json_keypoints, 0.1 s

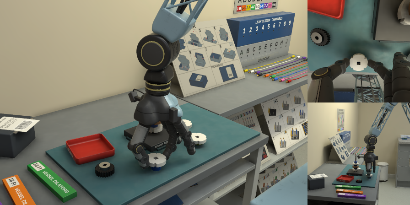R 505 142 47, 0 0 -100, -1 -100 0, 48, tips 0 -37 176, 30 107 171, 0 34 178, -30 99 175. Camera -60 639 505, 70 -60 -38, -65 -76 2
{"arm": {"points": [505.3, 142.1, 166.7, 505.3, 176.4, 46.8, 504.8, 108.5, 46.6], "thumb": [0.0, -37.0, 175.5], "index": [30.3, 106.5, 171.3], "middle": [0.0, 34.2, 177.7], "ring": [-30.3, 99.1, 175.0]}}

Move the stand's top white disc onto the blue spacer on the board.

{"arm": {"points": [505.0, 142.1, 161.5, 505.4, 169.2, 41.6, 505.0, 115.8, 41.5], "thumb": [0.0, -20.6, 171.6], "index": [30.3, 108.2, 170.5], "middle": [0.0, 10.1, 170.8], "ring": [-30.3, 98.9, 175.1]}}
